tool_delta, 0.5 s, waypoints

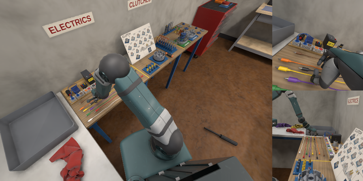R -335 732 443, -30 95 -12, -46 -3 89, 7, tips 18 31 106, 18 63 108, 6 43 74. Base. Camera 1629, 0 81 59, 100 0 0

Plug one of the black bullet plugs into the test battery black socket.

R509502521501500497501t500500500i500500500m500500500 B500500500
